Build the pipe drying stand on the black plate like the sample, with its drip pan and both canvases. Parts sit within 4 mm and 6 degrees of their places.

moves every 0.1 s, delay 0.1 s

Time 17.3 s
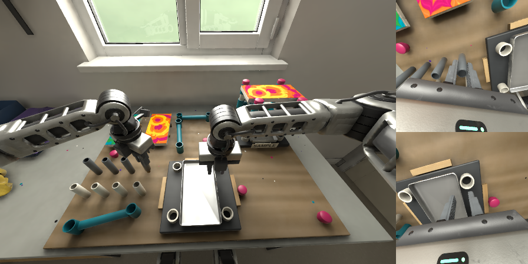C545 R517599303501600502600499503030e588539299 L455593309500600500589500454021e392549276 E498545

R537474502 L523471501500503500500e517483522
R543473502 L537482501500505500500e526478529
R545473503499501501500 L546489501500506500500e534482531
R546473503 L550493501500506500500e539491529
R546473503 L552495500500506500500
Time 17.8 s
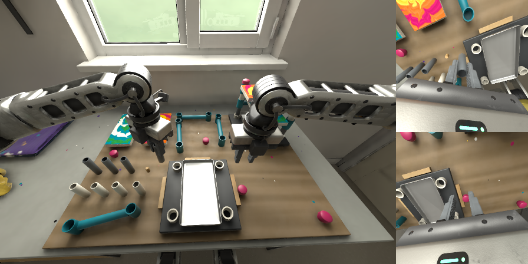C545 R540583304500600501600500502030e609531284 L475583309500600500584500446021e407540291 E498545

R546473503 L552496500500506500500
R546473503499501499500 L552496501500506499500
R545473503 L551495501500506499500e544485515
R541475503499501500500 L551495501501506499500e547480512
R536479502 L550496501501506499500e548489508
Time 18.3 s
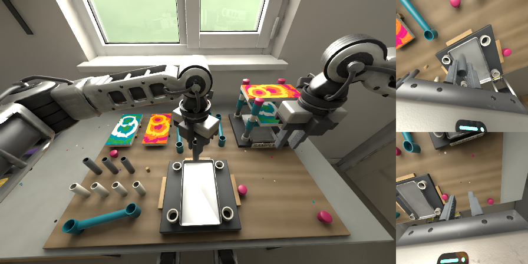C545 R565568306500600500600500501030e623527265 L504580310500600500578500437021e433534301 E498545

R525489502e507498484 L543503501500505499500
R514499501e504497490 L533510501500504500500
L519516500
R501502500 L508519500500501499500
L501512500
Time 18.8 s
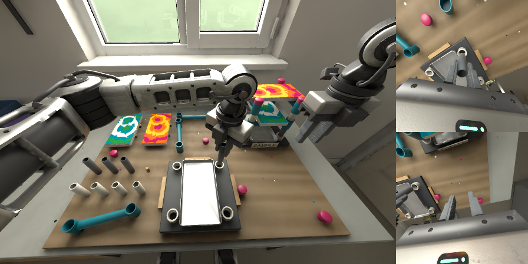C545 R572566307500600500600500501030e625527260 L519586310500600500573500432021e448536302 E498545

hold
R500500500 L500500500
hold
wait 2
L499503499
L498507499500500501500
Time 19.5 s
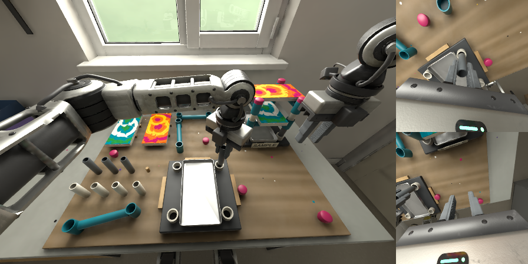C545 R572566307500600500600500501030e625527260 L519587310500600500573500432021e448537302 E498545

L498511500
L499513500
L500514500
L500515500
L500509500
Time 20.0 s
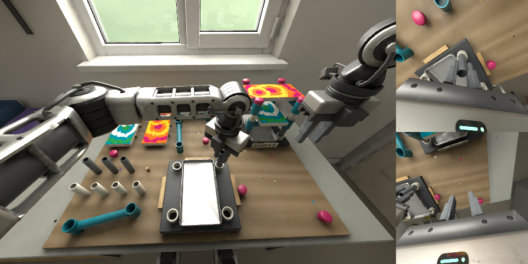C545 R572566307500600500600500501030e625527260 L519594310500600500573500432021e447540301 E498545

hold
hold
L500501500500500500523
hold
hold
L500500500
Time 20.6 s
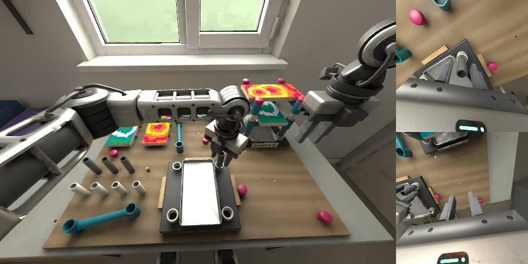C545 R572566307500600500600500501030e625527260 L519595310500600500573500432044e447540301 E498545

hold
hold
L500491500
L500482500
L499472500
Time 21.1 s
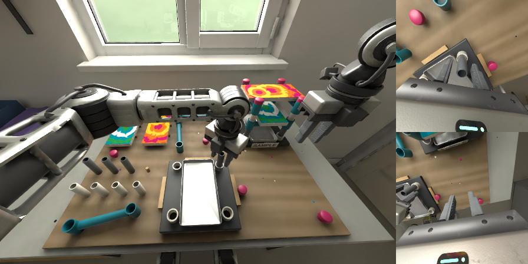C545 R572566307500600500600500501030e625527260 L519592310500600500573500432044e447538301 E498545

L496465500
L488463500
L479467499e482487501
L468478499500497500500e470493500
L458489500500494500500e460490496
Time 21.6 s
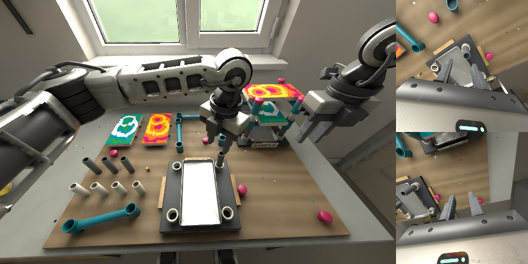C545 R572566307500600500600500501030e625526260 L512574310500600500574500433044e439530302 E498545

L452498500500494500500e451489492
L450503499500495500500
L450505499499496500500
L450505499499496501500
L450505499500495501500
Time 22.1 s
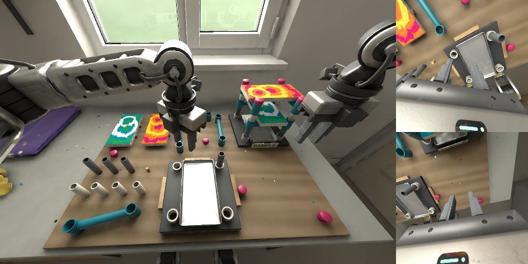C545 R572566307500600500600500501030e625527260 L485575309500600500580500440044e412530294 E498545

L451505499500495500500
L451505500500495500500
L450505500500495501500
L450505499499495501500
L451505499499496500500
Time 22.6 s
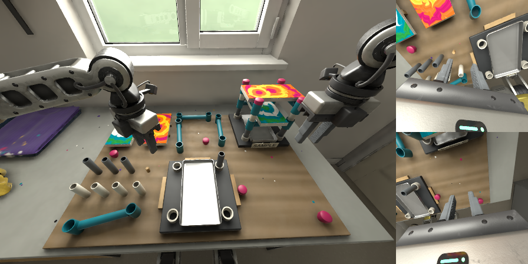C545 R572566307500600500600500501030e625527260 L457578309500600500586500449044e390532278 E498545

L458510499500496500500
L467516500
L481518500500498501500
L492518500
L499511500500500500500
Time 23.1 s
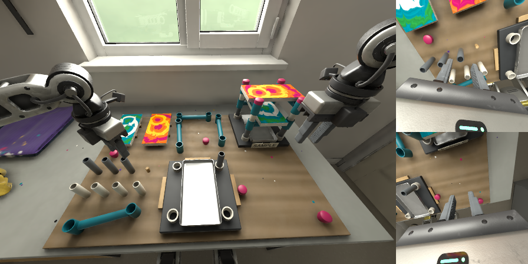C545 R572566307500600500600500501030e625527260 L439585308500600500589500454044e381535266 E498545

L500503500
hold
hold
hold
L500508500
L500517500
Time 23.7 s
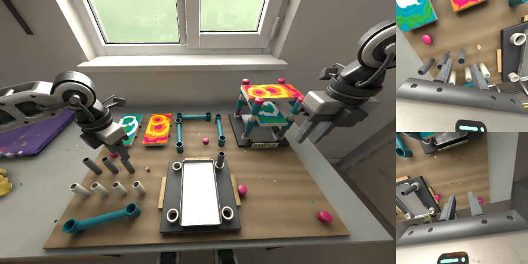C545 R572566307500600500600500501030e625527260 L439588308500600500588500453044e381536266 E498545

L500522500e499503499
L500523500e499503499
L499521500e500506499
L499517500
L500510500
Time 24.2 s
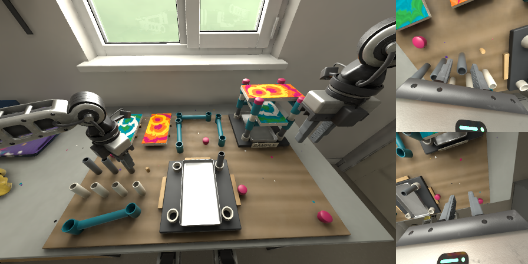C545 R572566307500600500600500501030e625527260 L439599308500600500588500453044e381538265 E498545

hold
hold
L500499500501500500460
L500500500500500500460
L500500500500500500460
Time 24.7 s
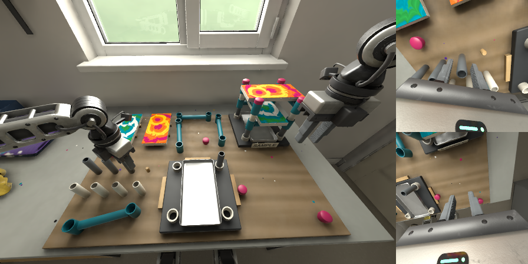C545 R572566307500600500600500501030e625527260 L439600308500600500588500453021e381539265 E498545

L500500500500500500490
L500500500500500500490
L500500500500500500490
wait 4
R499490501500500500512 L500491500
R496482502 L501481500
R487487504500500499500 L504471500
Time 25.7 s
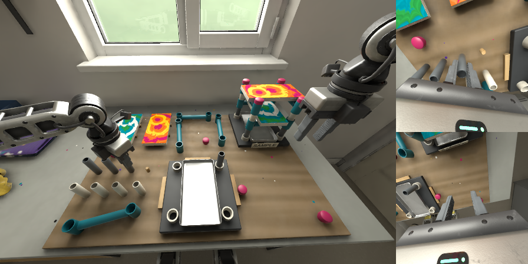C545 R571562307500600500600500501042e624525262 L439596308500600500588500453021e381537265 E498545

R477497509500500498500 L510465501
R468509514500500497500 L524470501500504500500
R462518517500500496500 L537480500500508500500
R460522523500500496500 L546488500500509500500
R461521528500500496500 L551492500499509500500
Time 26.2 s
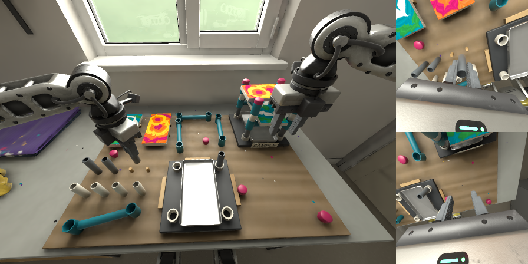C545 R554567315506600499600494501042e612525281 L455582308500600501584500445021e390534277 E498545

R466518534501500496500e463500536 L552493501500509500500
R470517539501500496500e463500531 L550495501500509499500
R473514543501500496500 L543501500500508499500
R475513545500500496500 L534509500500506500500
R476513546501500497500 L520516500500504500500
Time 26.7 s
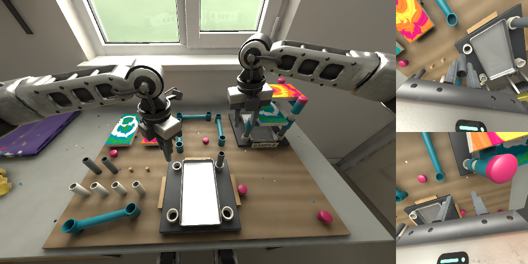C545 R537576337515599499599486501042e589526299 L480582309499600500574500433021e410534293 E498545

R476514545501500497500 L508518500
R478517542501500496500 L501511500
R481521537501499496500 L500504500
R486528528
R491533519501500499500
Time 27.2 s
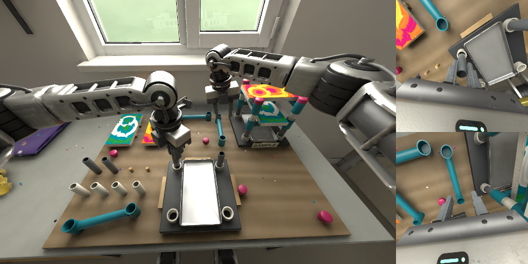C545 R525587357521598499598479501042e564531306 L482587309500600500573500432021e412537294 E498545

R497531510
R500524504
R501513501
hold
hold
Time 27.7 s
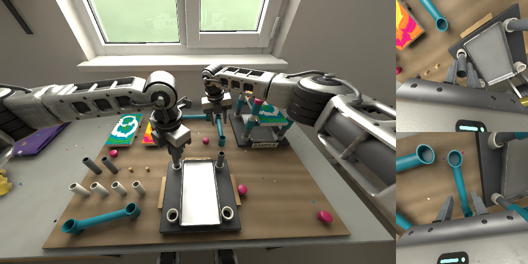C545 R524598360521598500598479501042e560536306 L482587309500600500573500432021e412537294 E498545

hold
hold
R502507501 L499504499e497498499
R503515501 L498508499
R504519500 L499510500
R504520500 L500513500500500499500
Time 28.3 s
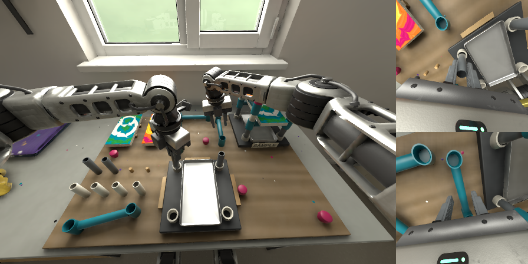C545 R525603360521598500598479501042e560539306 L481590309500600500573500432021e411537293 E498545

R504518500 L500514500
R503515500 L499515499
R502508500 L500509499
hold
hold
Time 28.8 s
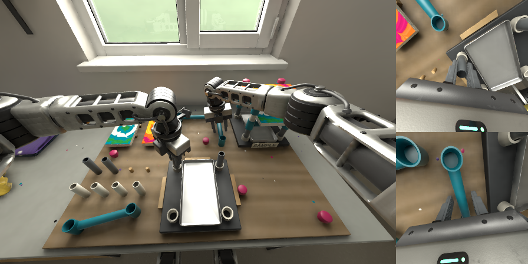C545 R527610360521598500598479501042e560542306 L481595309501600501573500432021e411540293 E498545

R500500500500500500460
R500500500500500500460
R500500500500500500460
R500500500500500500480
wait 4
L499502500499500501523
hold
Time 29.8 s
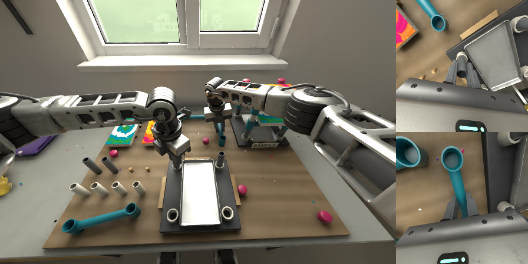C545 R527610360521598500598479501019e560542306 L481595309501600500573500432021e411540293 E498545

hold
hold
L501499499
hold
hold
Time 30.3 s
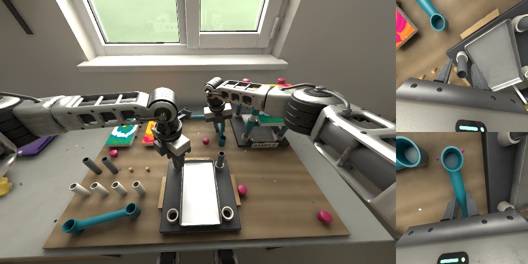C545 R527610360521598500598479501019e560542306 L481595308500600500573500432044e411540293 E498545

hold
R499491500 L500492501
R499481498 L500482501
R496472492500503500500 L499472500
R493469484500508500500 L496465499
R488473476500520500500 L488464500
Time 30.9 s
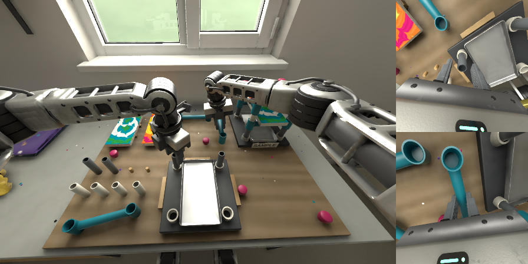C545 R525600358521598500598479497019e564536306 L481586309500600500573500432044e410534293 E498545

R485479469500531500500 L479468500500498500500
R482480463499535500500 L467479500500492500500
R480478460499536500500 L457490499500485500500
R479477458500537500500 L452499499500484500500
R478477458500537500500e507488500 L450505500500485500500
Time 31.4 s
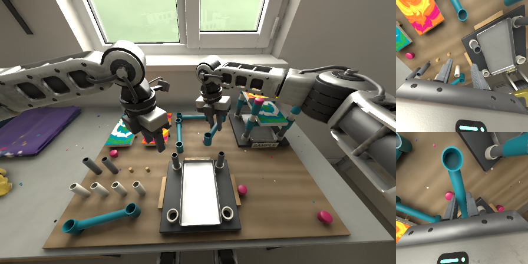C545 R516588339517598488579479443019e568533306 L464574308500600500583500444044e395530282 E498545

R479478458499537500500e505483499 L450507500500486500500
R478479459499537500500e504487499 L451507500500487501500
R479480461499536501500e504490499 L451507500500487501500
R481483465499534501500e504494499 L452507500500488500500
R485492473499526500500e504498499 L458511499500489500500
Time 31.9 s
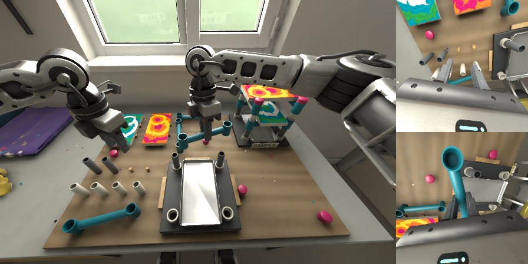C545 R505576316505598480525480405019e570526305 L436578308500600500595500467044e379532262 E498545

R490503482500516500500 L467517500500491501500
R494512490500508500500 L481519501499495501500
R497516495 L493518500
R499511498 L498511500
R500504500
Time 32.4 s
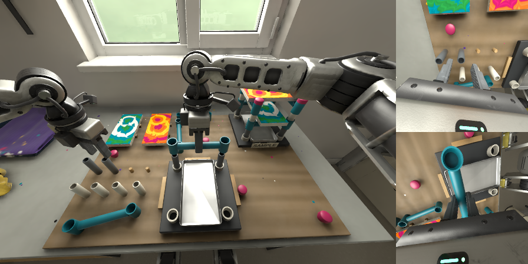C545 R501580309501598479504479402019e571529305 L424587308500600499597500478044e376534255 E498545

hold
hold
hold
R500504500 L500508500
R500508501 L500517499501499500500
R500512501 L500522499
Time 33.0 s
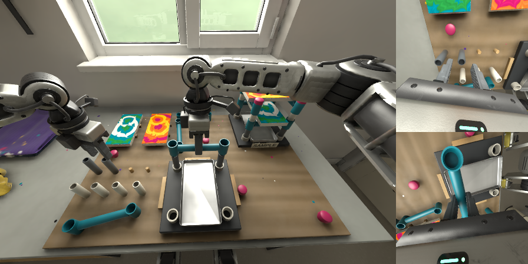C545 R501582309501598479504479402019e571530305 L424589308500600500597500478044e376535254 E498545

R499513500 L500523500
R499514500 L500521500
R500514500500501500500 L500517500
L500510500
R500502500500500500500
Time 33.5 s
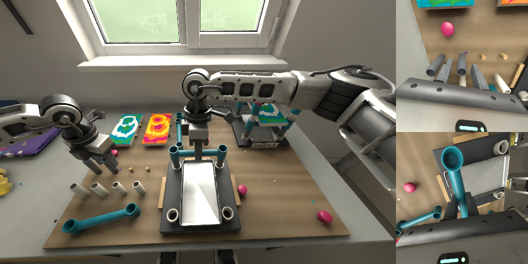C545 R500588309501598479503479402020e570533305 L424600308500600500598500478044e376538254 E498545

R500502500
L500499500500500500460
L500499500500500500460
L500500500500500500461
hold
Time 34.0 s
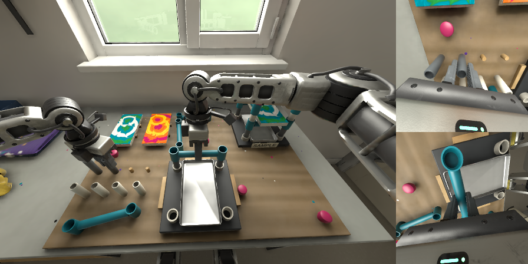C545 R500588309501598479503479402019e570533305 L424600308500600501598500478020e376538254 E498545

hold
hold
hold
hold
R500502500500500500522
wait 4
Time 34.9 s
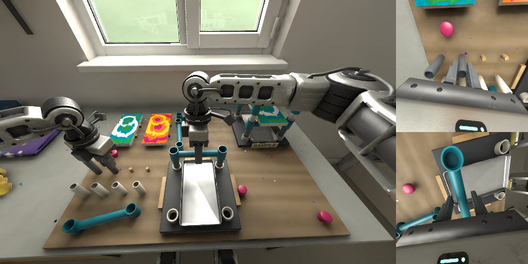C545 R500589309501598479503479402041e570533305 L424600308500600500598500478020e376538254 E498545

hold
R500490503 L500491500
R502480505 L500481500
R510472504 L502471499
R521468504501499500500 L505464498
R536473501503498500500 L512464496e501487506
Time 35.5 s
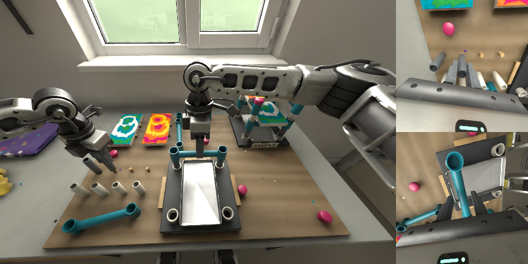C545 R504579311501598479504479402041e575528304 L425590307500600501598500479020e376535254 E498545

R547481498504498500500 L521468493500502500500
R552485496505498500500 L531477489500512500500
R552487496504498500500 L539487485499521500500
R552487496504498500500 L544495483499522500500
R552487496504498500500 L547500483500520500500
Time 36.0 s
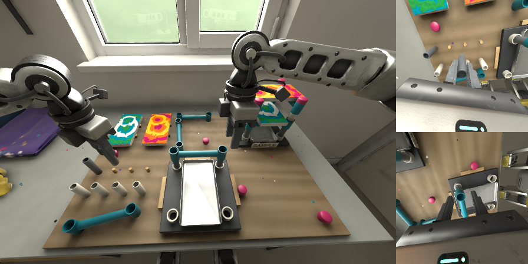C545 R530569310501599488507488401041e600524292 L440577302500600500591500458020e381531265 E498545

R552487496504498500500e540497464 L548501483500519500500
R552487496504497500500e537498461 L548501483500519499500
R552487496504497500500e534499458 L548501482499519499500
R551488497504498500500 L548501482499519500500
R544493497503498500500 L548501482500519500500
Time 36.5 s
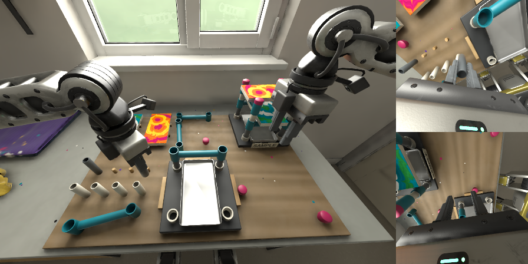C545 R559562307500600496512496401041e620524270 L467578292500600500569500428020e399532286 E498545

R535501497503499500500 L547501483500519499500e547496530
R521511498 L547501483500518499500
R509516500 L548501482500518500500
R503512500 L548501483500519500500
L548501483500519499500
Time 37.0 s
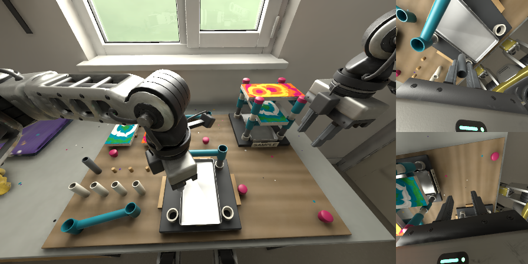C545 R572565307500600500513500401041e625526260 L494578282499600500539501408020e428530300 E498545

L548501482500519499500
L546502483500518500500
L538508486500515500500
L527514490500512499500
R499500501500499500500 L515518494
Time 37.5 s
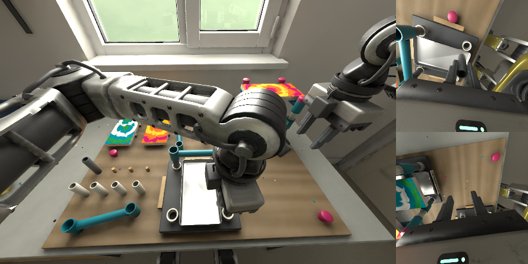C545 R572565306500600500513500401041e625526260 L518580274499600500508500400020e453531302 E498545

L506518498500502499500
R500500500 L502511499
L500504500
hold
hold
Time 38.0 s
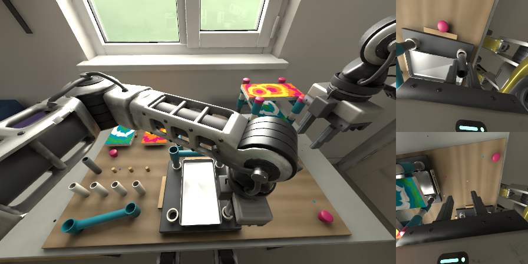C545 R572565307500600500514500401041e625526260 L521587273500600500504500400020e454534301 E498545

hold
L499503500
L499507500
L499510500
L500512500
L500514500
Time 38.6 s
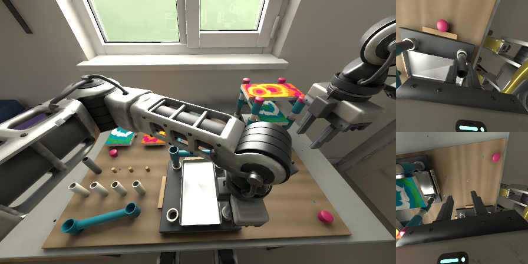C545 R572565307500600500514500401041e625526260 L520590273500600500504500400020e454536301 E498545

L499515500
L499509500
L499503500
hold
hold
L499501500499500501524
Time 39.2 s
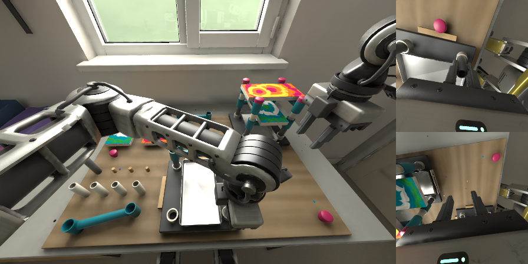C545 R572565307500600500514500401041e625526260 L520594273501600500504500400020e454538301 E498545

hold
hold
hold
hold
hold
hold
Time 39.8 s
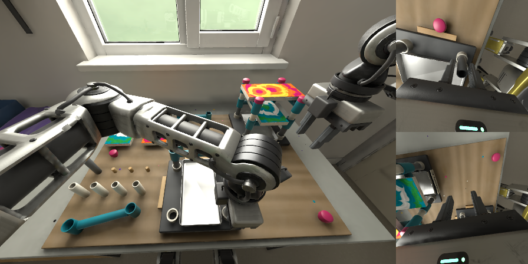C545 R572565307500600500514500401041e625526260 L520595273500600499504499400044e454538301 E498545

hold
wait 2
L500490500
L499480500
L496470501
L490465502500498500500
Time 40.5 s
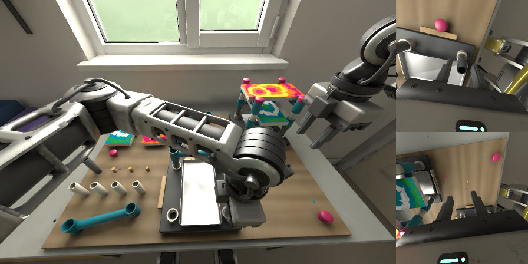C545 R572565307500600500514500401041e625526260 L520589273500600499504499400044e453534301 E498545

L477473505499491501500
L464485508498484502500
L454494511498481502500
L448499512498480502500
L446500512498479503500
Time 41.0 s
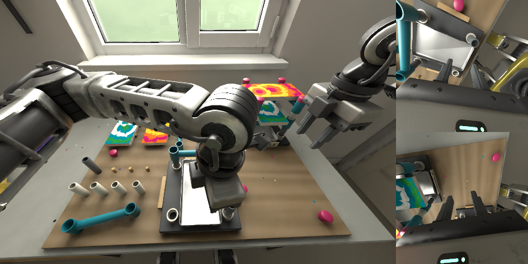C545 R572565307500600500514500401041e625526260 L502578277499600497528498404044e431530301 E498545

L447500512498479503500
L448500512497480503500
L447501511497480503500
L447501512498480502500
L447500513498479502500
